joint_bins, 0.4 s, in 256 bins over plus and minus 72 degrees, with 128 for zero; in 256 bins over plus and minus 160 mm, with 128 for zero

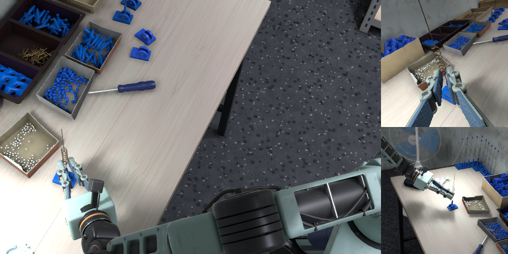R joints -53 69 -24 88 -75 49 -31, 660 142 84, 72 -60 -34, -64 -77 0, 11. Torso joints 324. Camera 225 703 1295, 17 -54 -83, -90 -43 10

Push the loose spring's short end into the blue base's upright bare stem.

128 129 128 127 128 128 128 1 128
